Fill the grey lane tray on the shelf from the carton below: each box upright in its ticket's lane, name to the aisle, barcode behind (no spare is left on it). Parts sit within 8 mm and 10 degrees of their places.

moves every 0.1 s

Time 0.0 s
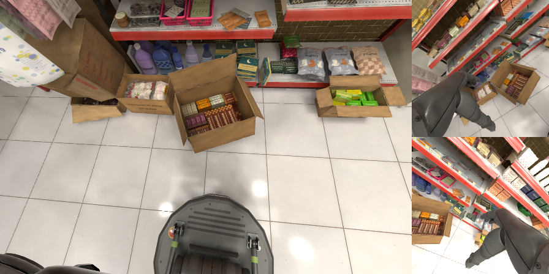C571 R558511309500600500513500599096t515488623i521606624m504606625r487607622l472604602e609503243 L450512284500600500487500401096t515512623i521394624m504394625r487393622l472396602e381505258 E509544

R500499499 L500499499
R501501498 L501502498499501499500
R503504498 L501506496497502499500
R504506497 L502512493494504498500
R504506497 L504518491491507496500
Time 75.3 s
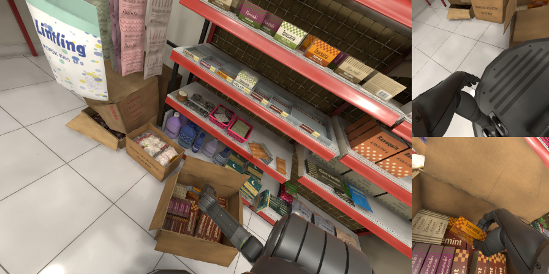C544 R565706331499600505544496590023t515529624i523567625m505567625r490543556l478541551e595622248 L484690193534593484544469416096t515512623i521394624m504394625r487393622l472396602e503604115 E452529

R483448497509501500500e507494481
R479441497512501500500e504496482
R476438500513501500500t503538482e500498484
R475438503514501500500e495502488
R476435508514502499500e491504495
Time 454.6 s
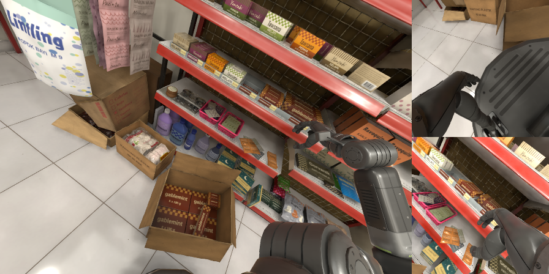C544 R616577343503593536512464592054t515513624i524581625m506581625r490540566l479539560e630572236 L484690193534593484544469415096t515512623i521394624m504394625r487393622l472396602e503603115 E452529

R481555467490482505500e486517463
R482558470490483504500e485518470
R481559473491483504500e484520476
R481559475492484503500
R482560478492485502500
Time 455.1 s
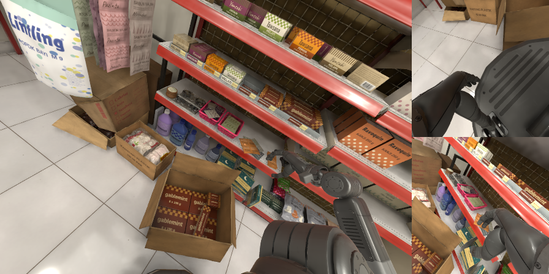C544 R606609328489597520486479597054t515513624i524581625m506581625r490540566l479539560e622582221 L484690193534593484544470415096t515512623i521394624m504394625r487393622l472396602e503603115 E452529

R481561479492484500500
R480561480493484499500
R479562481493484497500t500498500i500501500m500502500
R479561483494483496500
R478561484494482495500
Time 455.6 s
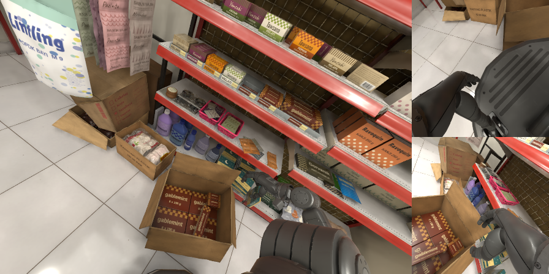C544 R597638319488599506460490591056t515511624i524582625m506583625r490540566l479539560e617590218 L484690193534593484544470415096t515512623i521394624m504394625r487393622l472396602e503603115 E452529

R477562484494482493500i500501500
R477562484494481492500
R477561485494480492500e496518517
R477562485493480491500
R478562486493479491500
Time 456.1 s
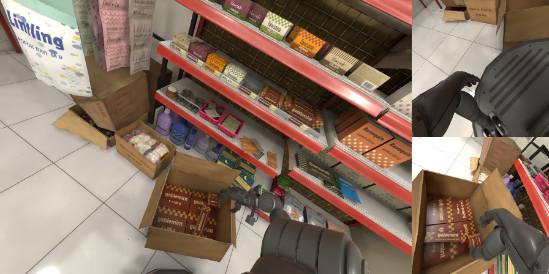C544 R585674309504600491429509570057t515511624i524583625m506583625r490540566l479539560e615598225 L484689193534593484544470415096t515512623i521394624m504394625r487393622l472396602e503603115 E452529

R479562487494479491500
R480563488493479491500
R482562489493480492500e486525533
R487555493494482493500e483524531
R491547495495486495500e483521527
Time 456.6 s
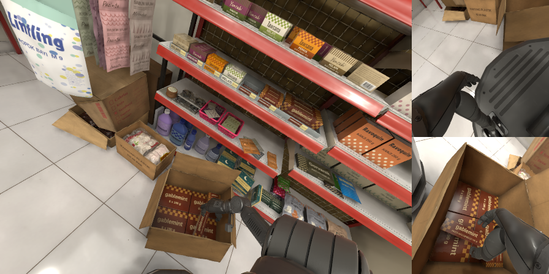C544 R577706303522596485412527539057t515511624i524583625m506583625r490540566l479539560e609610241 L484690193534593484544469416096t515512623i521394624m504394625r487393622l472396602e503603115 E452529

R496531498496491497500e488514520
R498520498497495499500
R499508500
hold
hold
hold
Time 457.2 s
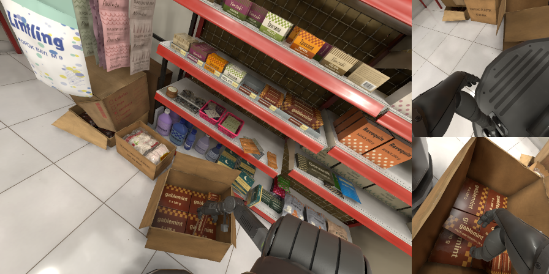C544 R577713303525595483410529532057t515511624i524583625m506583625r490540566l479539560e605614247 L484690193534593484544469415096t515512623i521394624m504394625r487393622l472396602e503603115 E452529

R500502500500500499500
R500507500
R499514499
R499520499
R499521500500500499500
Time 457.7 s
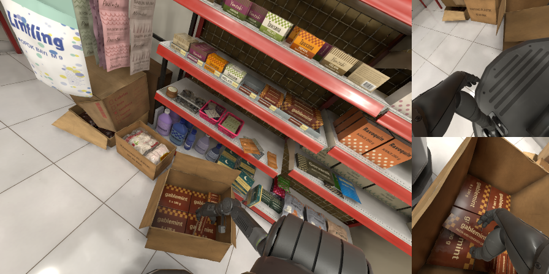C544 R577720302526595482410530532057t515511624i524583625m506583625r490540566l479539560e602617249 L484690193534593484544469415096t515512623i521394624m504394625r487393622l472396602e503603115 E452529

R499520501
R499521500
R500522499
R500519500
R500516500
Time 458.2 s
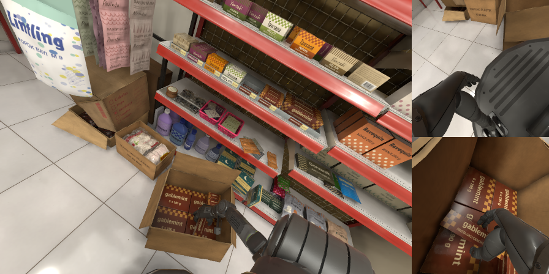C544 R577731303526595482410531532057t515511624i524583625m506583625r490540566l479539560e595621254 L484690193534593484544469415096t515512623i521394624m504394625r487393622l472396602e503603115 E452529

R500512500
R500509500
R500505500
R498503500
R491500503502500503500
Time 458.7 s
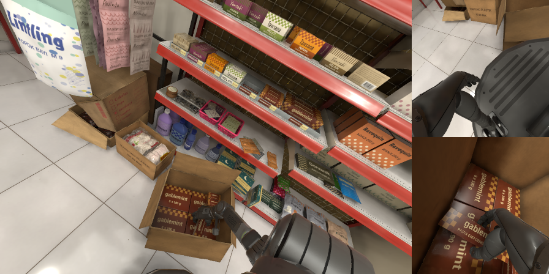C544 R576735303526595482410530532057t515511624i524583625m506583625r490540566l479539560e592623256 L484690193534593484544469415096t515512623i521394624m504394625r487393622l472396602e503603115 E452529

R483498506503500506500
R480497508503500508500
R481497507503500508500
R484497506503500508500
R484497505503500509500t500502500
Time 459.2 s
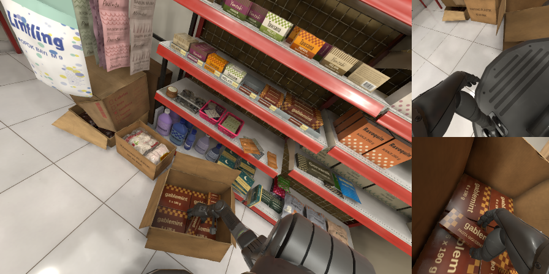C544 R567734306512598488407516533059t515509624i524583625m506583625r490540566l479539560e588625256 L484690193534593484544469415096t515512623i521394624m504394625r487393622l472396602e503603115 E452529

R484497506503500509500
R484497506503500509500t500503500
R484497505503500508500t500504500
R486497505503500507500t500502500i500498500m500497500
R491498503502500505500t500508500i500496500
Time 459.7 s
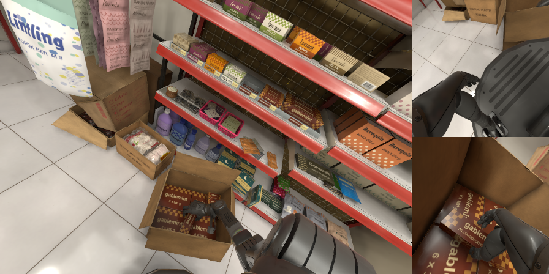C544 R558733309498600493406501534058t515509624i524582625m506582625r490540566l479539560e584627257 L484690193534593484544469415096t515512623i521394624m504394625r487393622l472396602e503603115 E452529

R498499501t501518498i499492499m500492498r500500497l500500498
R502500499t502530495i499486499m500487497
R502499499t502532493i499486498m500486497r500500497l501500497
R503499499t502527492i499485497m500489497r500500497l501500497
R503499499t502529491i498483497m499488497r500500497
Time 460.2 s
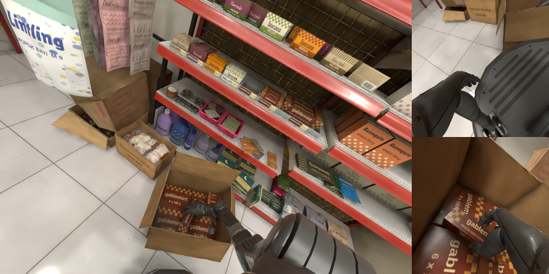C544 R559733309497600493406499534039t515522624i524577625m506576624r490540562l479539556e584627257 L484690193534593484544469415096t515512623i521394624m504394625r487393622l472396602e503603115 E452529

R503499499t503531489i498482496m499486495r500500497l500500498
Rt504538485i498474493m499478493r500500497l500500498
Rl500500498
Rr500501497l500501498
Rt505539484l500501498
